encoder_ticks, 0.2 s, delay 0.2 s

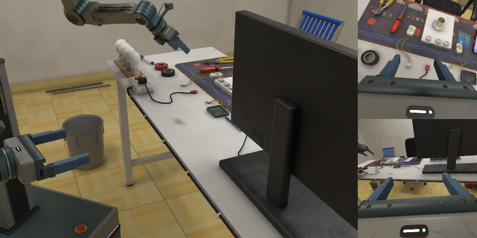R joints -1 35 81 -54 65 -95, 539 -344 203, 51 86 -7, 86 -51 -5, 110. L joints -16 33 118 -7 -79 -107, 437 487 169, 44 51 -73, 81 -58 9, 75. Torso joints 847. Camera 1047 -935 634, -36 82 -45, 92 39 -2
2032,2450,2965,1429,2782,963,110,1864,2423,3393,1972,1152,825,75,847

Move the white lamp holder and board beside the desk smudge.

2032,2451,2965,1430,2783,962,110,2120,2353,3112,1953,1100,775,63,847
